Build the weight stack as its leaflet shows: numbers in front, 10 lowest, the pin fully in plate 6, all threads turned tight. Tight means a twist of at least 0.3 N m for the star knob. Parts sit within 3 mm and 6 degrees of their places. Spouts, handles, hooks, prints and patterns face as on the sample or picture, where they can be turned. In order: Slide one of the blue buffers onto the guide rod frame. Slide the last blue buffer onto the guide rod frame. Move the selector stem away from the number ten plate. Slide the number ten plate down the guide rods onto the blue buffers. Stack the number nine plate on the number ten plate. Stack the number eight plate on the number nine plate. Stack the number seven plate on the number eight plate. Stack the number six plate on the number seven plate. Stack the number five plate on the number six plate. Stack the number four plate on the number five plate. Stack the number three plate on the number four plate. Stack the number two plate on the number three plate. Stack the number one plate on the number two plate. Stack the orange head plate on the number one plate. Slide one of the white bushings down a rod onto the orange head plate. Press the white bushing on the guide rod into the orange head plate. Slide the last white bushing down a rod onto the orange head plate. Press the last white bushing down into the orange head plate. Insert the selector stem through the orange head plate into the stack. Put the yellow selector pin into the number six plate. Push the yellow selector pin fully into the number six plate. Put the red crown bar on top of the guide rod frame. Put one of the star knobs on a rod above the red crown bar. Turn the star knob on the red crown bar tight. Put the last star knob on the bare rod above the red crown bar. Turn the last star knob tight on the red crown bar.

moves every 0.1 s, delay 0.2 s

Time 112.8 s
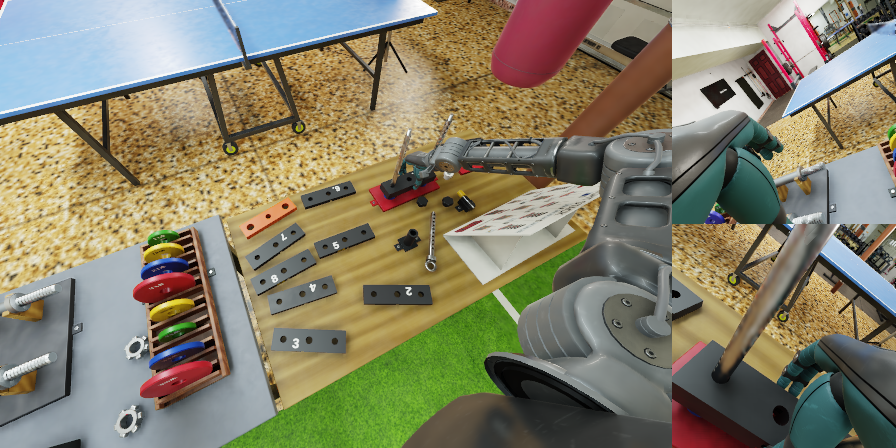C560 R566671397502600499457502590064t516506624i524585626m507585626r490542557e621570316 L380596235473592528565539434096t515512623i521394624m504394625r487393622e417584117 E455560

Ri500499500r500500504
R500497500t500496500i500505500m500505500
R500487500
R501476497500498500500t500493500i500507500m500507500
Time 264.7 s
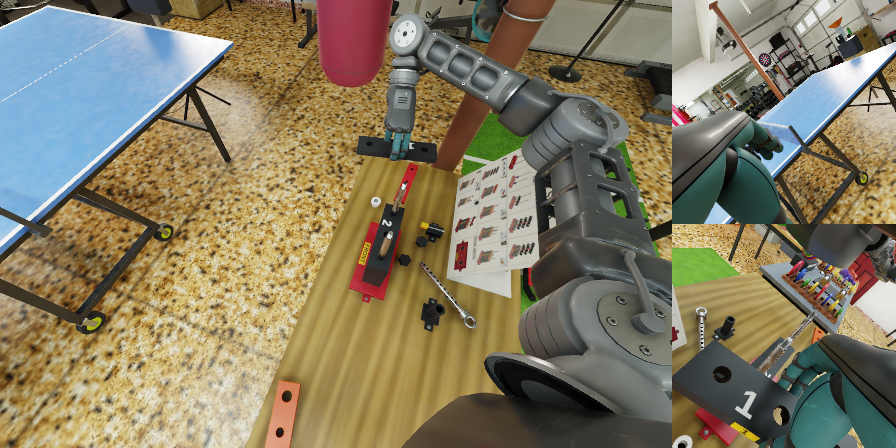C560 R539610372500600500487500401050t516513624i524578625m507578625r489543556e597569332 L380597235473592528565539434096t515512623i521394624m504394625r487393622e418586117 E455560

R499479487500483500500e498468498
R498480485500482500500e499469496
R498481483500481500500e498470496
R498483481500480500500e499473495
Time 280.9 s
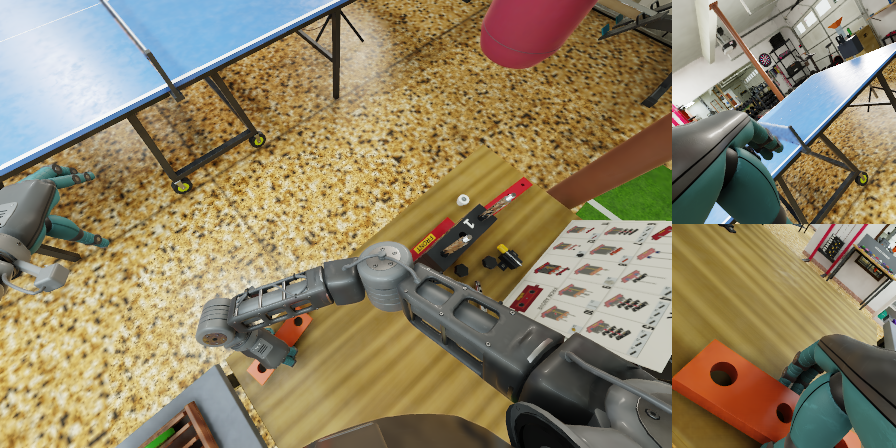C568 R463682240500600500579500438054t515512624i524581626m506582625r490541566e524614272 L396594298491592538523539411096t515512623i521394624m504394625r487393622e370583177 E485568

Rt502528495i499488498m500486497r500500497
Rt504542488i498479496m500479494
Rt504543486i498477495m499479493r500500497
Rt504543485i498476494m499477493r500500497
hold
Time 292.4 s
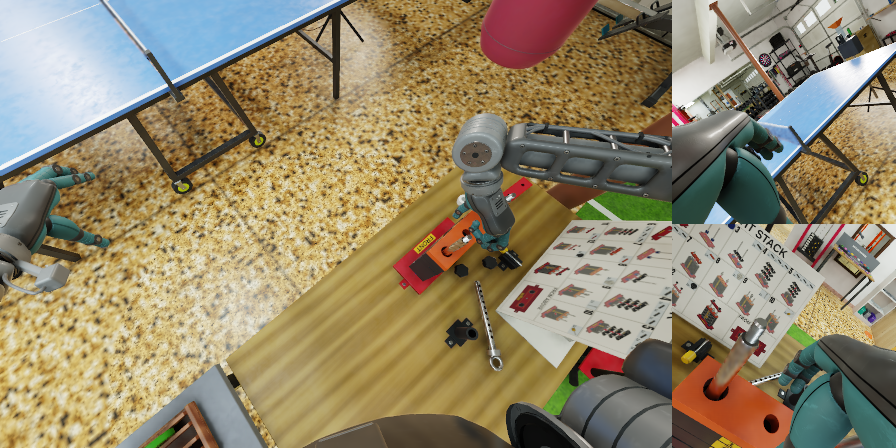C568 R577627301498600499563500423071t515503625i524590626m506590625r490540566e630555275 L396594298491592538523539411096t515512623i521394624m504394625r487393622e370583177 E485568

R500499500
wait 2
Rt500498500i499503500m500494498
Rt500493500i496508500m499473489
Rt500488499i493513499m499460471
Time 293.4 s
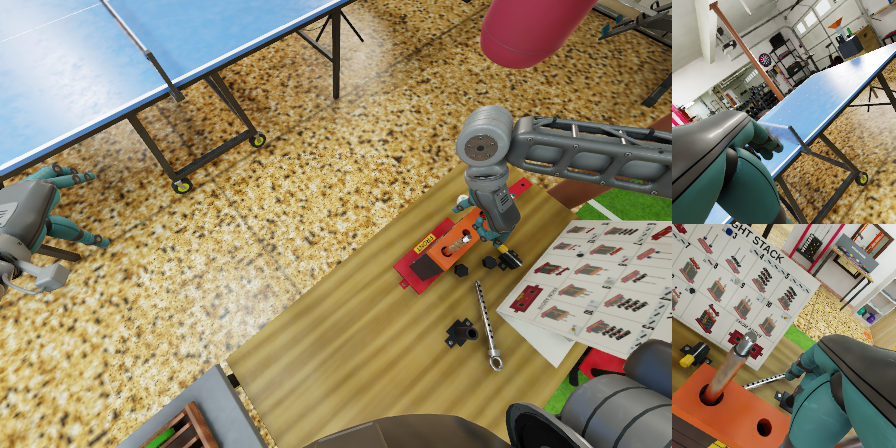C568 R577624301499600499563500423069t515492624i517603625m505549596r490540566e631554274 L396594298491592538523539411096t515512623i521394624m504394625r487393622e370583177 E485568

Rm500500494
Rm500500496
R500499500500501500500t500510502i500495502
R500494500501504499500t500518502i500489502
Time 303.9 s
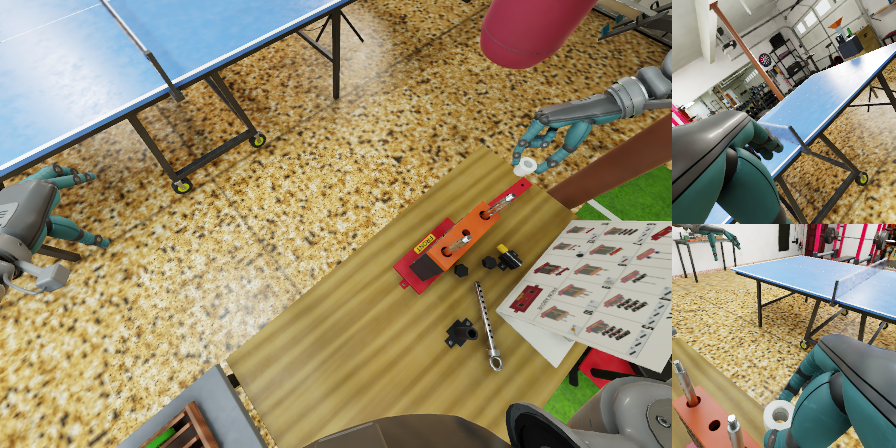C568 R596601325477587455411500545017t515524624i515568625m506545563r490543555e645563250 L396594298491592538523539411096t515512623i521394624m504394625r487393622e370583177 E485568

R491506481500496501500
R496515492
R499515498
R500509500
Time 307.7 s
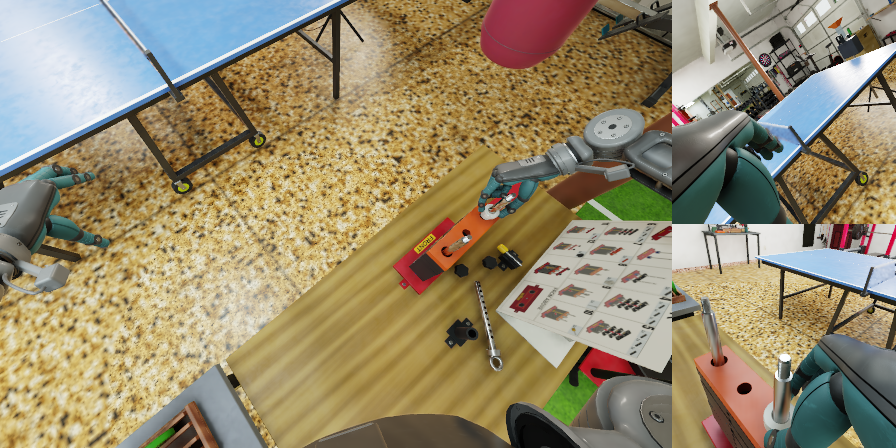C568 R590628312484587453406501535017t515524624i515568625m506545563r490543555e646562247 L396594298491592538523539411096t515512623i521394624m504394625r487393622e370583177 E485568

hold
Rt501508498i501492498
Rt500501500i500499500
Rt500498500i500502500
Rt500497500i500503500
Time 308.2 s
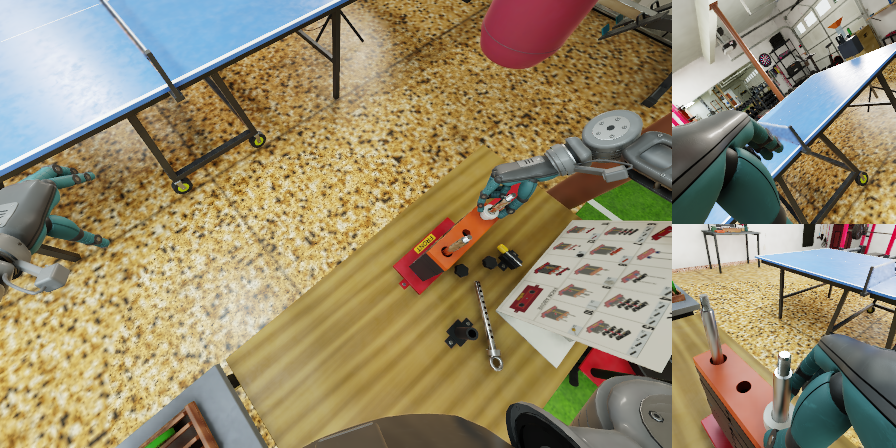C568 R590628312484587454406501535018t516524624i515568626m506545563r490543555e646563247 L396594298491592538523539411096t515512623i521394624m504394625r487393622e370583177 E485568

hold
Rt500498500
R500498500t499500500i500501500m500499503r500499503
R500494501m500499506r500499505
R500490501t500501500r500499505
R500489501m500500506r500499506
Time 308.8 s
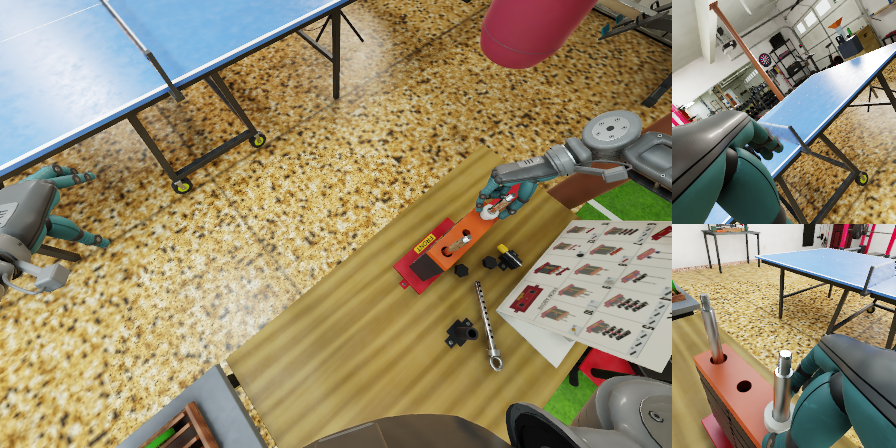C568 R590629312484587454406501535023t515521624i515572626m506545563r490543555e646562247 L396594298491592538523539411096t515512623i521394624m504394625r487393622e370583177 E485568

R500492501m500500506r500499505
R499496500r500499504
Rr500499503
R500500500m500500501
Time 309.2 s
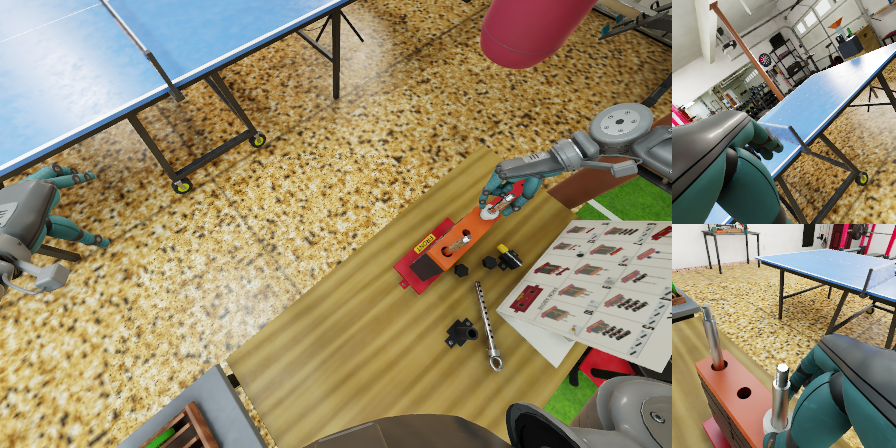C568 R590625313484587454406501535022t515521624i515572626m506543571r490541563e646562246 L396594298491592538523539411096t515512623i521394624m504394625r487393622e370583177 E485568

Rt500510500i500494500
hold
Rt500505500i500494500
Rt500503500i500494500
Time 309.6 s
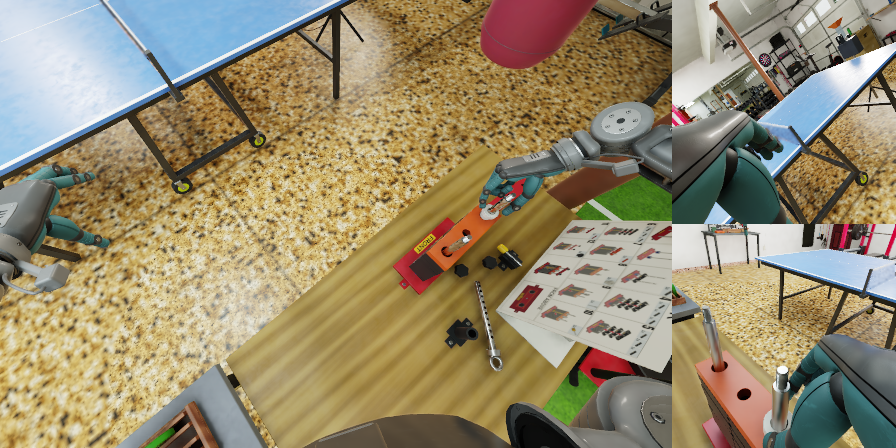C568 R590625313484587454406501535019t515523624i515571626m506543574r490540566e646562246 L396594298491592538523539411096t515512623i521394624m504394625r487393622e370583177 E485568

Rt500503499i500495499r500500499
Rt500502500i500497500r500501500
Rt500505499i501494499r500500499
Rt501510497i502489497m500500497r500500497
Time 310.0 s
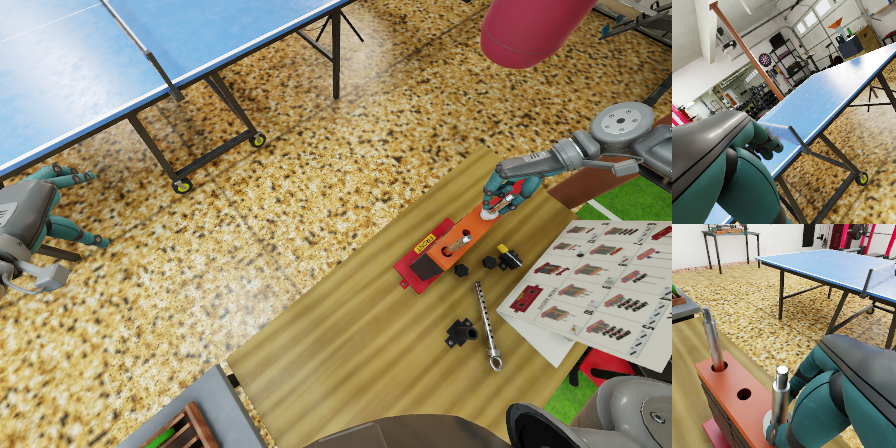C568 R590625313484587454406501535008t515531624i515563626m506543574r490540566e646562246 L396594298491592538523539411096t515512623i521394624m504394625r487393622e370583177 E485568

R500502500t499500500i500501500m500500501r500499500
R500505500m500500501r500500501
R500508500
R499510500i499502500
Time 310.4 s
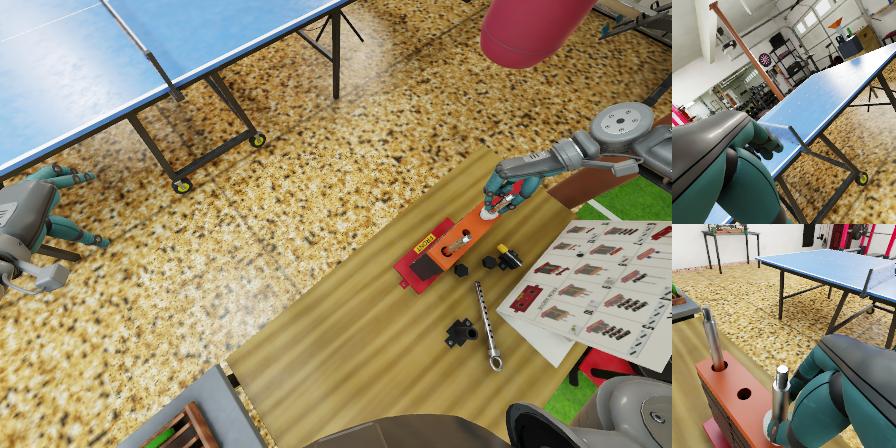C568 R590625313484587454406501535004t515533624i516560625m507543572r490540564e646562247 L396594298491592538523539411096t515512623i521394624m504394625r487393622e370583177 E485568

R500513499
R500516498i498503501
R500519498t498502500i498503501
R500519497t499508498i500497499m500500499r500500499
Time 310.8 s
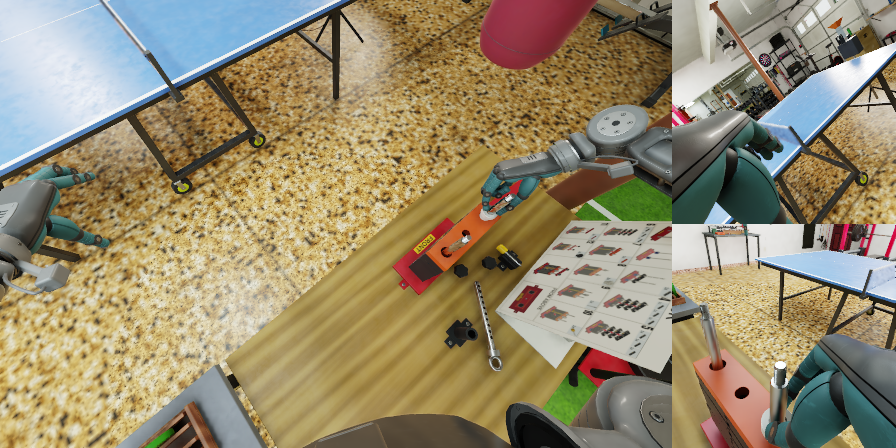C568 R590626313483587454406500534006t516531624i516560625m507543574r490540566e645562247 L396594298491592538523539411096t515512623i521394624m504394625r487393622e369583176 E485568

R500521497t499515496i501492498m500500497r500500497
R501523496t498518495i501489497
R500522496m500500497r500500497
Rm500500497r500500497
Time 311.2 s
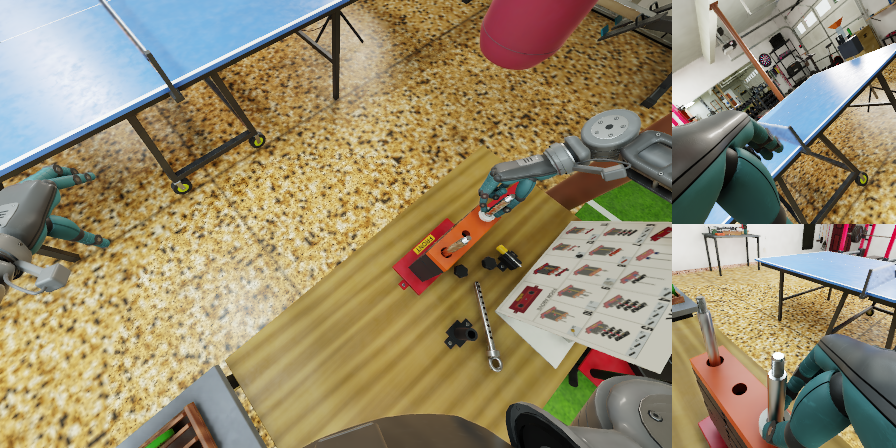C568 R590629313483587454406499535007t519529625i517559624m507544573r490540565e645563248 L396594298491592538523539411096t515512623i521394624m504394625r487393622e369583176 E485568

R501518495t497517495i500491497m500500497
R501518495499500498500t496515495i499493498m500500497r500500497
Rt496514496i499495499m500500497r500501497
Rt496515496m500500497
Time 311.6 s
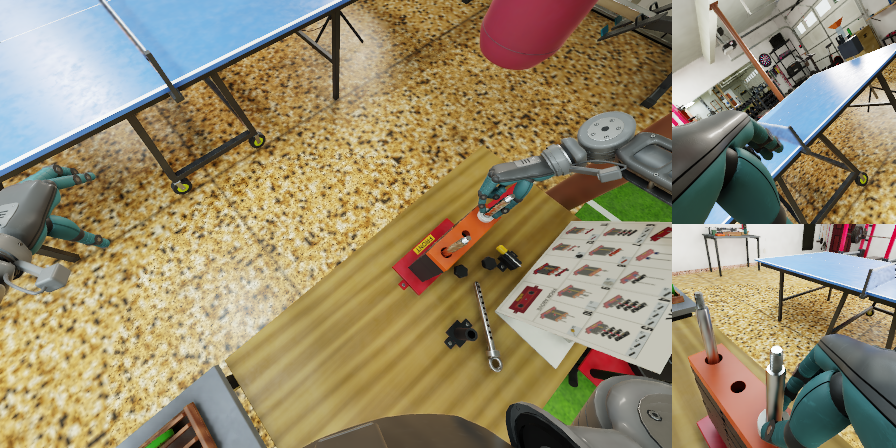C568 R590630314482587454406499534007t520529625i518558624m507544569r490540561e645564248 L396594298491592538523539411096t515512623i521394624m504394625r487393622e369583176 E485568

R501513495t496513496i499496499m500500499r500500499
R501505495t496504498i499504501m500500502r500499503
R502496497t496494499i498513501m500498504r500499506
R502486501t496490500i498516502m500500507r500499506
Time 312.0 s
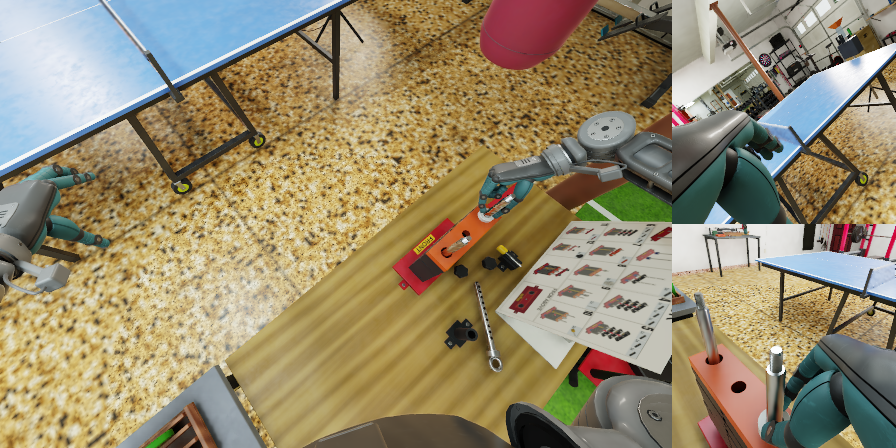C568 R590630313482587453406499534007t519529625i517558624m507544566r490541558e645564248 L396594298491592538523539411096t515512623i521394624m504394625r487393622e370583176 E485568

R503473509t498489500i498514501r500500505
R506463518t499494500i499506500m500501504
R510463524t500491500i500508500
R514470527t500492500i500507500
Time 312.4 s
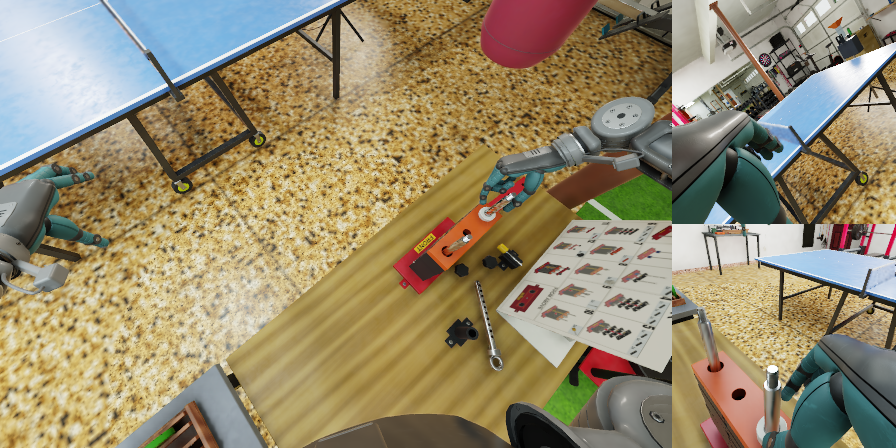C568 R591622315484587453406501535024t515520624i515574625m507543573r490540565e645563248 L396594298490592538523539411096t515512623i521394624m504394625r487393622e370583177 E485568

R518492525
R520521519
R520543512
R519551509
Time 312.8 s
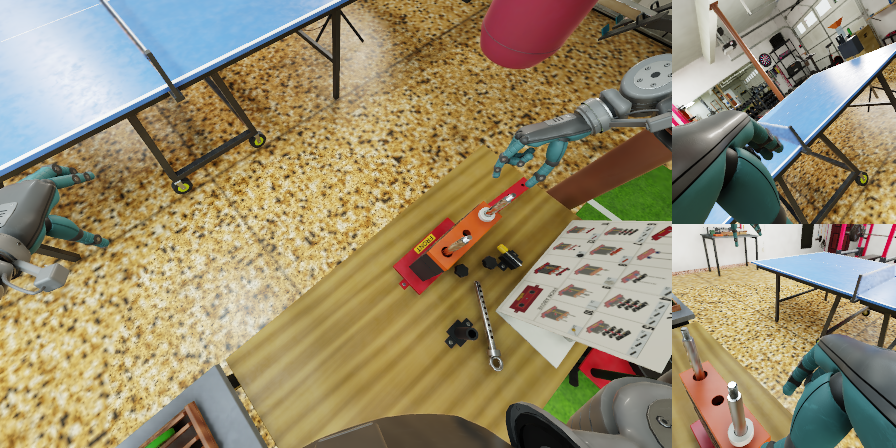C568 R596613325484587453406501535035t515513624i515581625m507543574r490540566e643566254 L396594298490592538523539411096t515512623i521394624m504394625r487393622e370583177 E485568

R519551509500500500500
R520550510e490516516
R520550510e488517517
R519550510
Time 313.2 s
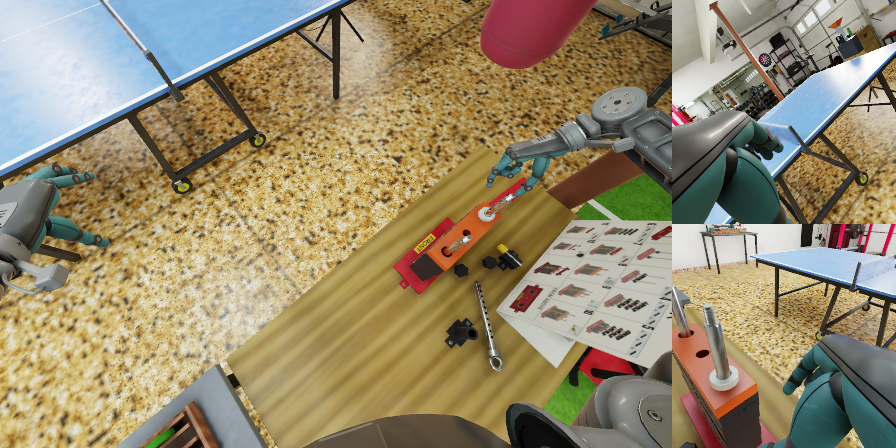C568 R605634330483586453406501535036t515512624i515582625m507543574r490540566e640572260 L396594298491592538523539411096t515512623i521394624m504394625r487393622e370583177 E485568

R518549509
R518547508500500500500
R516540507
R512531506
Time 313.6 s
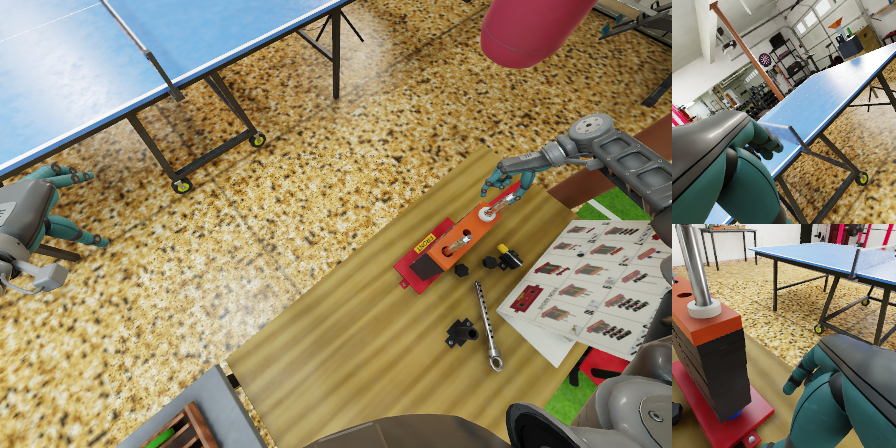C568 R613654333483586453406500535036t515512624i515582625m507543574r490540566e634581268 L396594298490592538523539411096t515512623i521394624m504394625r487393622e370582177 E485568

R508519504
hold
hold
hold
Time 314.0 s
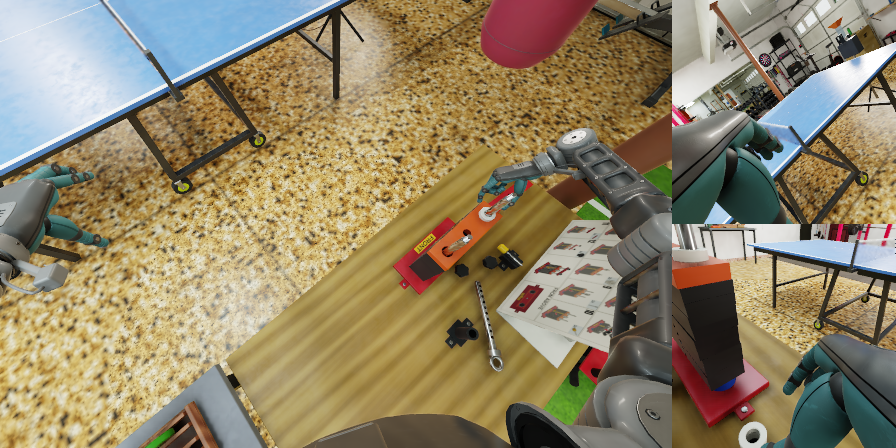C568 R617665335483586452406500535036t515512624i515582625m507543574r490540566e626589275 L396594298490592538523539411096t515512623i521394624m504394625r487393622e370582177 E485568

hold
R498511494t500504500i500497500
R496521488t500509500i501492500m500500498r500500498
R495527485t500503500i500498500m499500500r500501500
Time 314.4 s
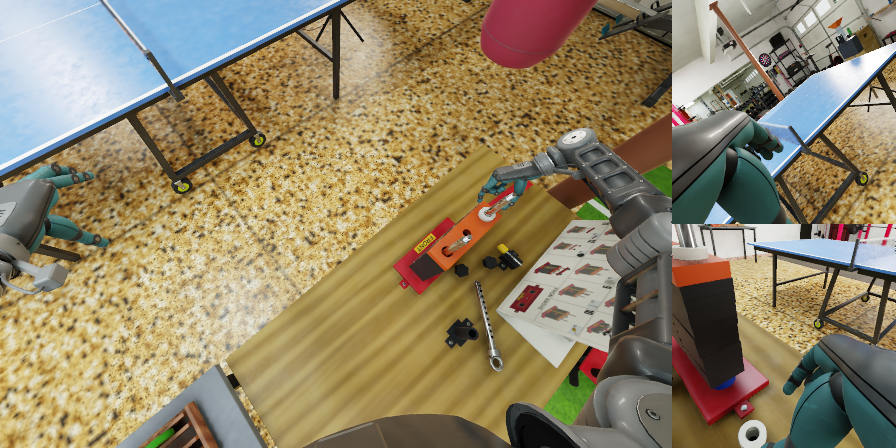C568 R617665335483586453406501535036t515512624i515582625m507543574r490540566e626590275 L396594298491592538523539411096t515512623i521394624m504394625r487393622e370582177 E485568

R495525486t501508499i501493499m500500499r500500499
R496521489t500499500i500501500m500500501r500500501
R497516491
R498510495
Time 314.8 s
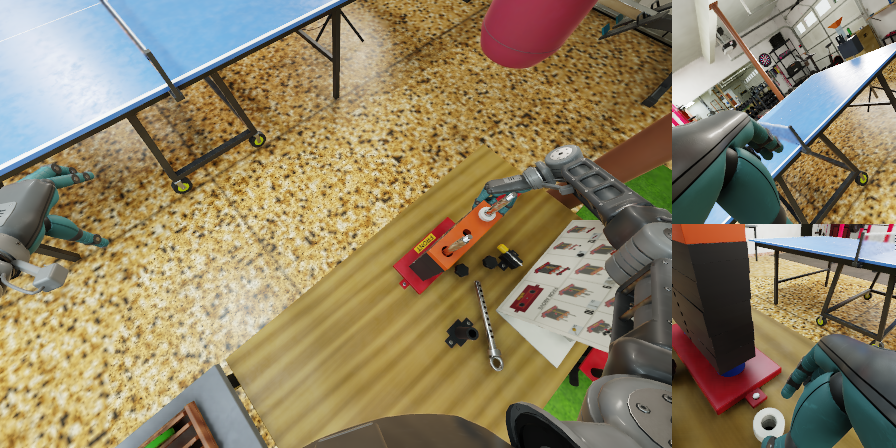C568 R615675329483586452406501535024t515520624i515575625m506543573r490540565e627593273 L396594298491592538523539411096t515512623i521394624m504394625r487393622e370583177 E485568

R499505498
R499502500
hold
hold
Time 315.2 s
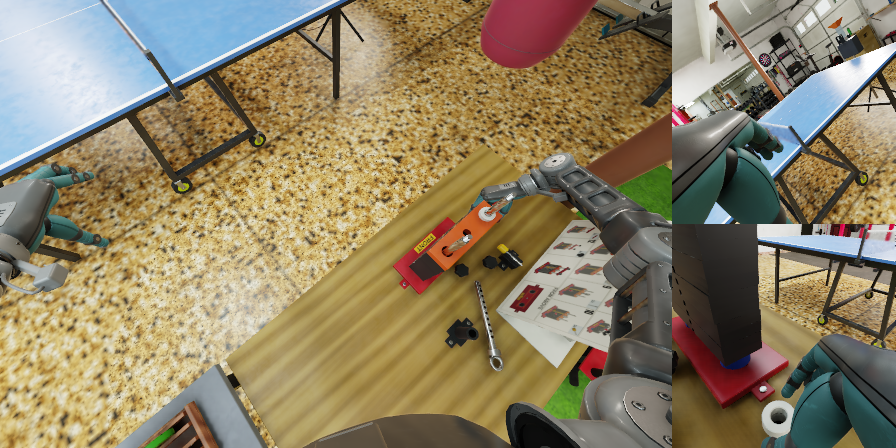C568 R615679328483586453406501535028t515517624i515577625m506543574r490540566e627594272 L396594298491592538523539411096t515512623i521394624m504394625r487393622e370583177 E485568

Rt500505500i500495500
hold
Ri500495500
Rt500503500i500495500
Rt500503500
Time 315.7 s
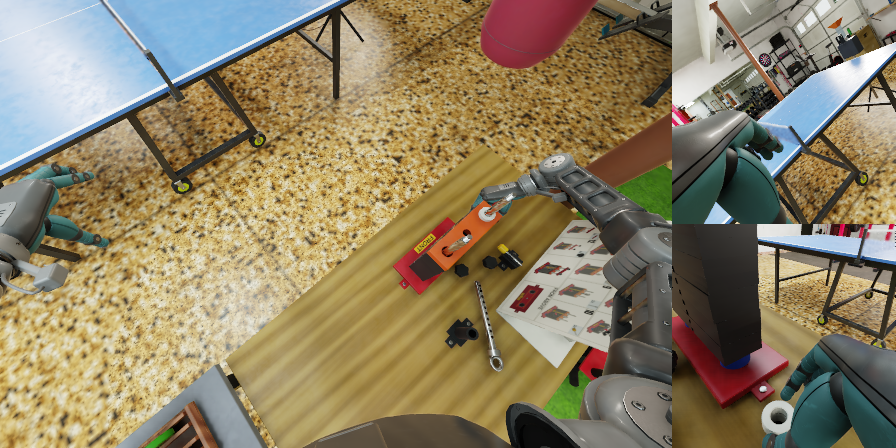C568 R615679328483586453406501535022t515521624i515573625m506543574r490540566e627594271 L396594298491592538523539411096t515512623i521394624m504394625r487393622e370583177 E485568

Rt500503500i500495500
Rt500500501i500498500
Rt500504499i500495499
Rt501511497i501489497m500500497r500500497
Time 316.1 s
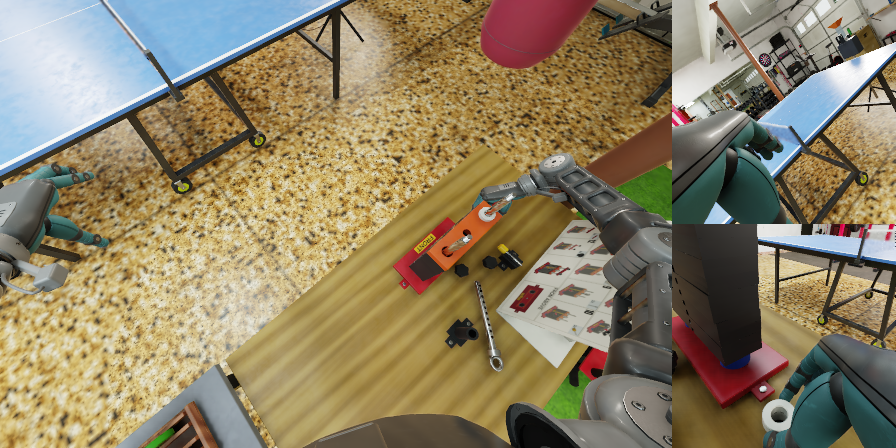C568 R615679328483586453406501535019t515523624i515569626m506543574r490540566e627594271 L396594298491592538523539411096t515512623i521394624m504394625r487393622e370583177 E485568

Rt501516496i502485496
Rm500500497r500500497
Rt501515497i502485496m500500497r500500497
Rm500500497
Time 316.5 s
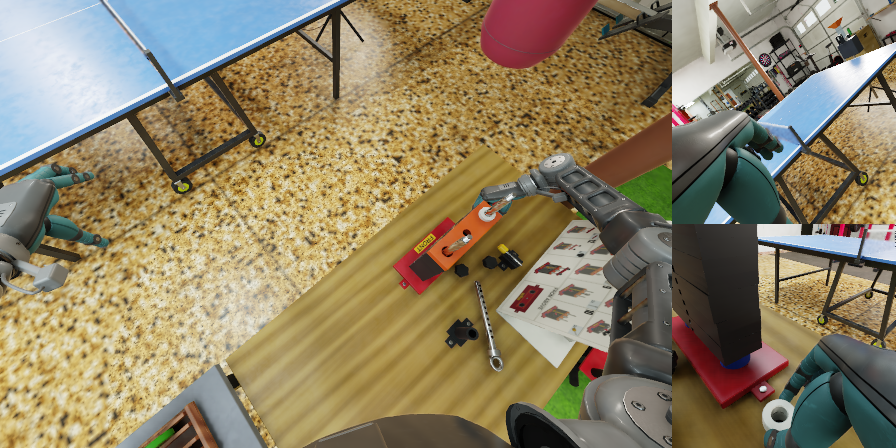C568 R615679328483586453406501535016t515524624i515568625m507543571r490540563e627594271 L396594298491592538523539411096t515512623i521394624m504394625r487393622e370583177 E485568

Rm500500497r500500497
Rm500500497r500501497
R500498500
R500489500m500500497r500501497
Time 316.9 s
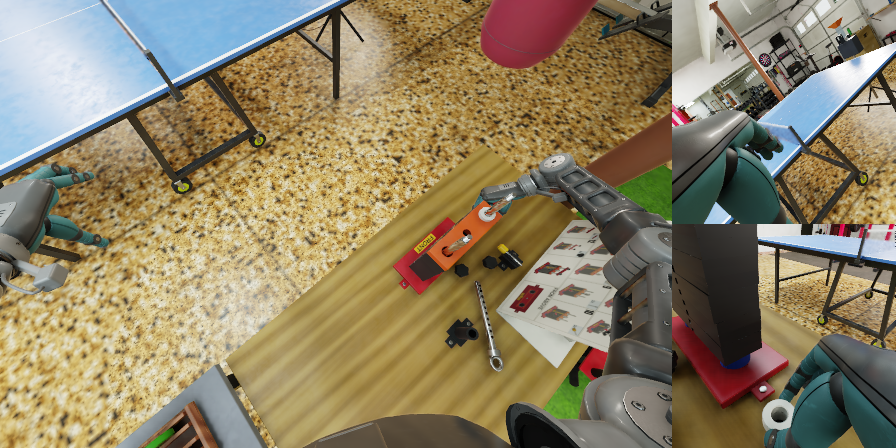C568 R615679328483586453406501535016t515525624i515568625m507543568r490540560e627594271 L396594298491592538523539411096t515512623i521394624m504394625r487393622e370583177 E485568

R501477500e512481493
R501462500
R501452500m500501498r500501499
R500447500
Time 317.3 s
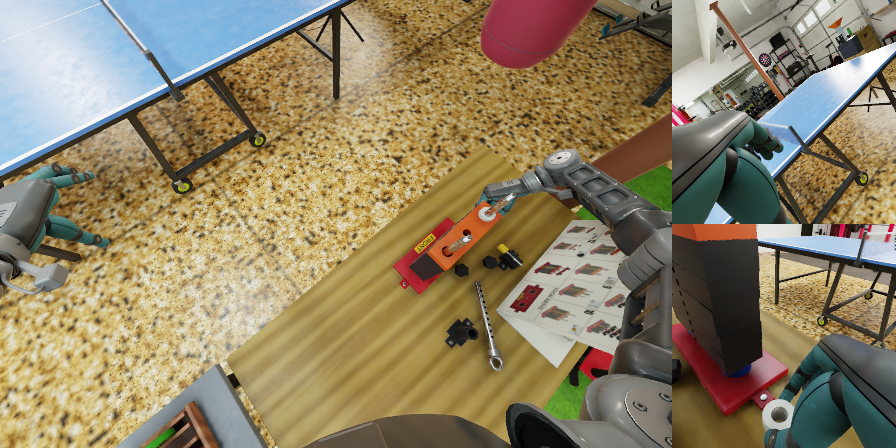C568 R615675327483586453406501535016t515525624i515568625m507544565r490542557e629591270 L396594298491592538523539411096t515512623i521394624m504394625r487393622e370583177 E485568

R500446500
R500445500
R500445500
R500445500
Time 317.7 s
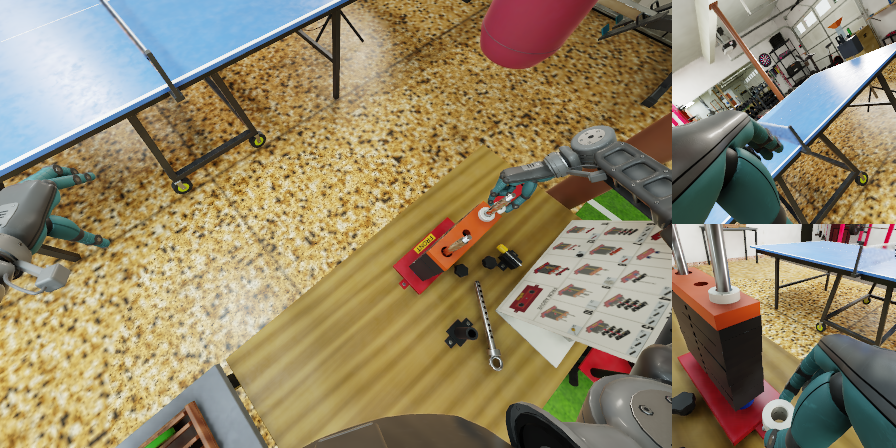C568 R615652328483587453406501535017t515525624i515568625m507544563r490543556e637580264 L396594298491592538523539411096t515512623i521394624m504394625r487393622e370583177 E485568

R500445500
R500445500
R500445500
R500445501
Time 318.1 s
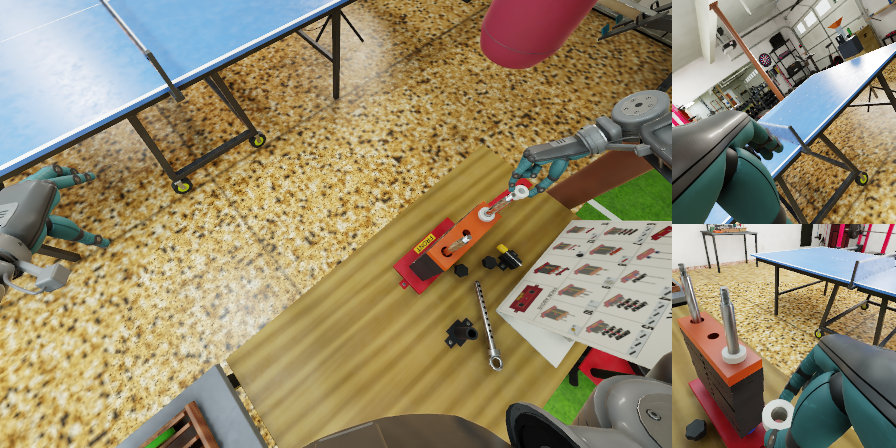C568 R615629328483587453406501535017t515525624i515568625m507545563r490543556e641572259 L396594298491592538523539411096t515512623i521394624m504394625r487393622e370583177 E485568

R500446501
R500448500
R500452499
R500461500
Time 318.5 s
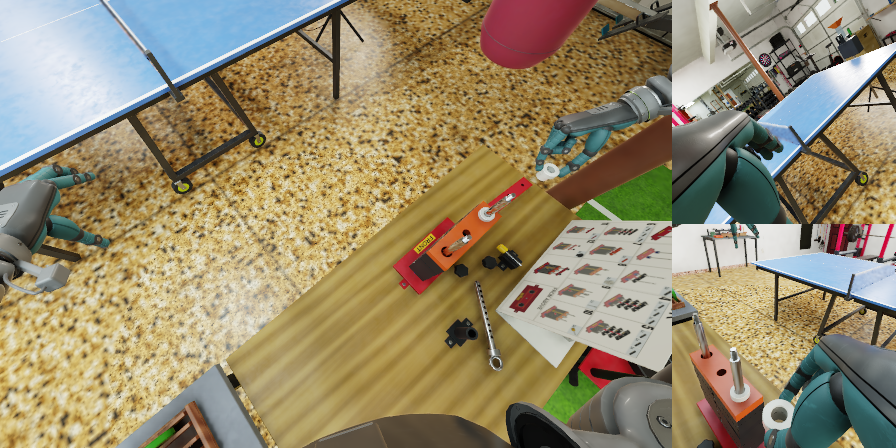C568 R615607328483587453406501535017t515525624i515568625m507545563r490543556e642567257 L396594298491592538523539411096t515512623i521394624m504394625r487393622e370583177 E485568

R500472500
R499486500
hold
R500500500
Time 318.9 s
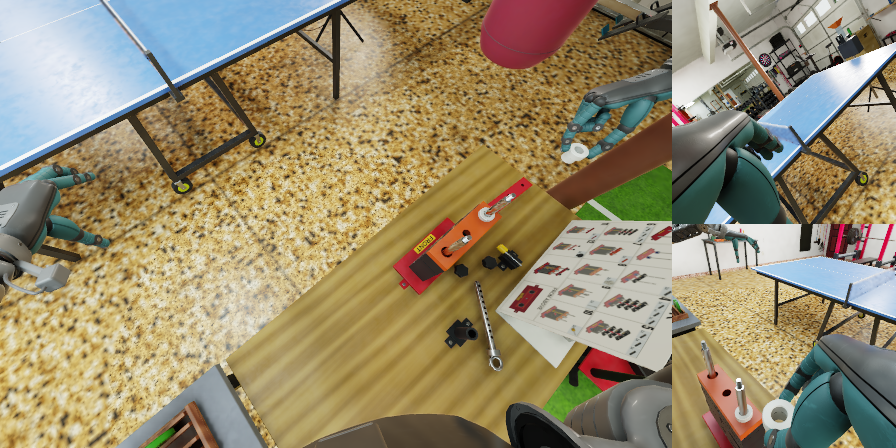C568 R615592328483587453406501535017t515525624i515568625m507545563r490543556e642566258 L396594298491592538523539411096t515512623i521394624m504394625r487393622e370583177 E485568

hold
hold
B496498500
B487494500
B477489500
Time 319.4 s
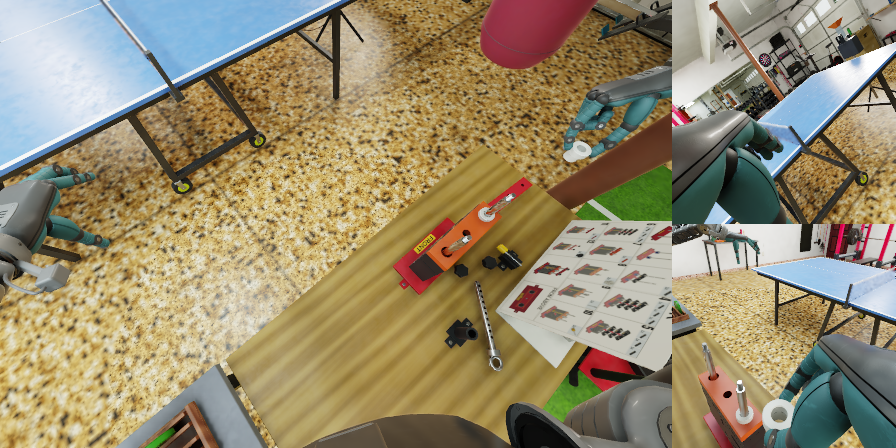C568 R615592328483586453406501535017t515525624i515568625m507545563r490543556e642566258 L396594298491592538523539411096t515512623i521394624m504394625r487393622e370583177 E485568

B468485500
B460481500
B452478500
B446475500
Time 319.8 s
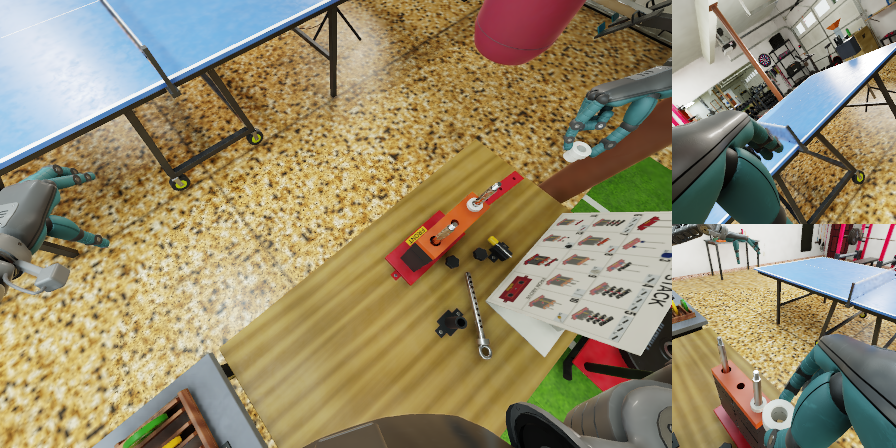C568 R615592328483586453406501535017t515525624i515568625m507545563r490543556e640566260 L396594298491592538523539411096t515512623i521394624m504394625r487393622e368583178 E485568

B441472500
B437470501
B434470501
B434469500
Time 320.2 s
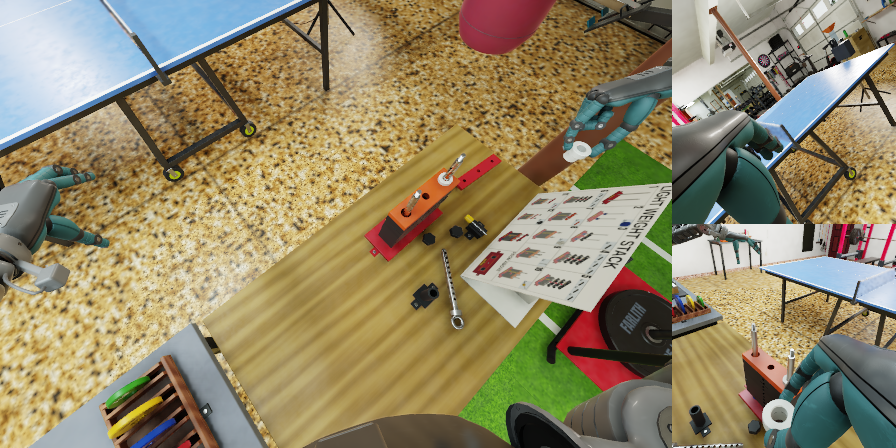C568 R615592328483586453406500535017t515525624i515568625m507545563r490543556e639566261 L396594298491592538523539411096t515512623i521394624m504394625r487393622e367583179 E485568

B435469500
B436471500
B440473500
B445474500
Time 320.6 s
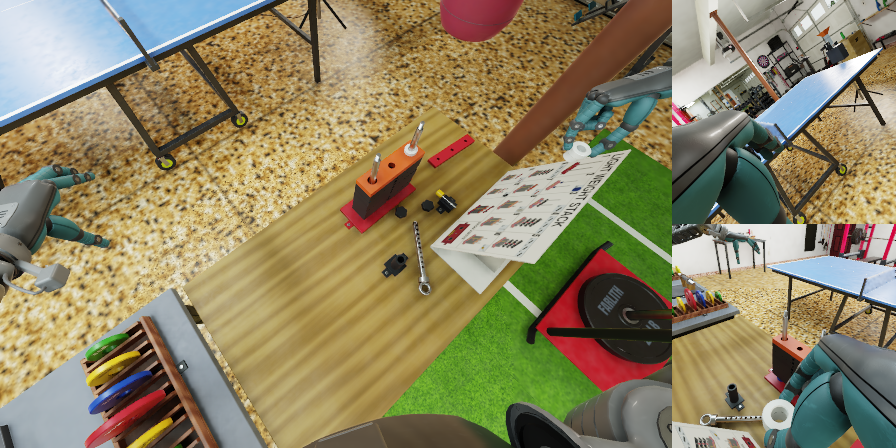C568 R615592328483586453406501535017t515525624i515568625m507545563r490543556e639566261 L396594298491592538523539411096t515512623i521394624m504394625r487393622e367583179 E485568

B451477501
B458481501
B466484500
B475488500
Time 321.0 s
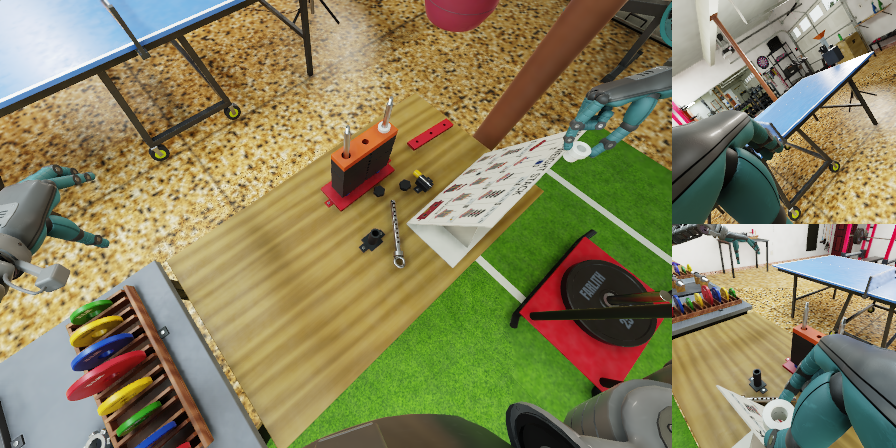C568 R615592328483586453406501535017t515525624i515568625m507545563r490543556e641566258 L396594297491592538523539411096t515512623i521394624m504394625r487393622e369583177 E485568

B485493500
hold
hold
hold
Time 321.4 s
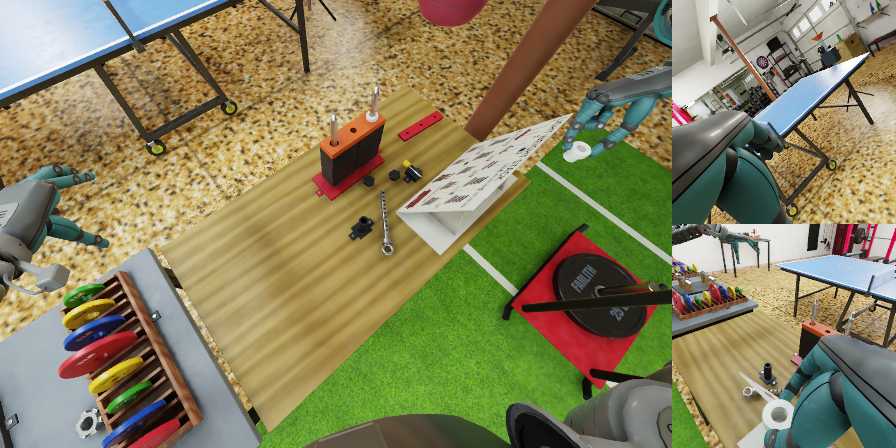C568 R615592328483586453406501535017t515525624i515568625m507545563r490543556e641566258 L396594297491592538523539411096t515512623i521394624m504394625r487393622e369583177 E485568

hold
hold
hold
hold
